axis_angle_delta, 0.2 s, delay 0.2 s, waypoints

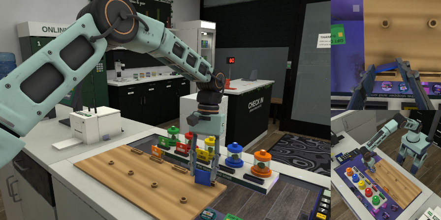R 598 -12 59, -15 -4 -99, -28 96 0, 50. Base. Camera 53 -353 420, 72 65 -25, 67 -74 -1

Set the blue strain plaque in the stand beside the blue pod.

position: 1.0 -0.2 2.6; rotation: 0.00 -0.01 1.00 13.4; gripper: 4.4
base: 0.1 0.0 0.0
